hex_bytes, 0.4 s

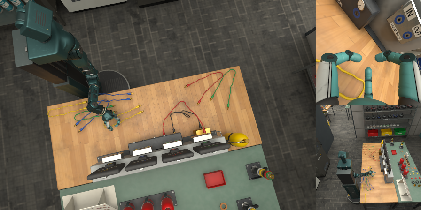R -345 1391 13, 27 52 -81, -85 -27 -45, 36, tips 0 -26 136, 22 13 137, -23 13 136. Base. Camera 1482, 0 99 14, 100 0 0

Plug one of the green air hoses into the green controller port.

800800800800800800C21800800800800800800800800800464800801
